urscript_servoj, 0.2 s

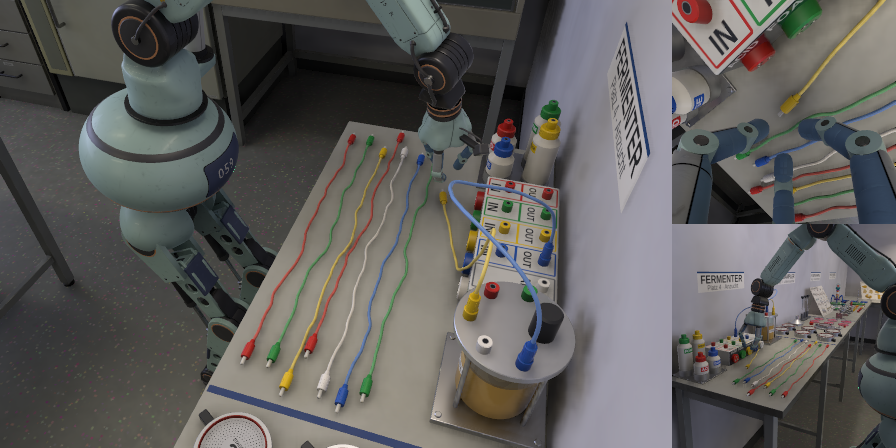R joints 1 36 97 23 37 136, 540 46 101, 10 23 -97, -90 -39 -19, 31, tips 0 -24 147, 20 12 147, -21 11 147. Torso joints 289. Base. Camera 602 -827 756, -23 69 -69, 95 31 -1
servoj([0.0217, 0.6292, 1.6853, 0.4012, 0.6455, 2.3817])
rq_move(199)
set_thumb([0.000, -0.024, 0.147])
set_index([0.020, 0.012, 0.147])
set_middle([-0.021, 0.011, 0.147])
set_torso([0.289])
set_base([0.000, 0.000, 0.0000])

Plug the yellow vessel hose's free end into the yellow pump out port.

servoj([0.0411, 0.6953, 1.6333, 0.4796, 0.7124, 2.3721])
set_middle([-0.021, 0.012, 0.146])
set_base([0.000, 0.000, 0.0004])
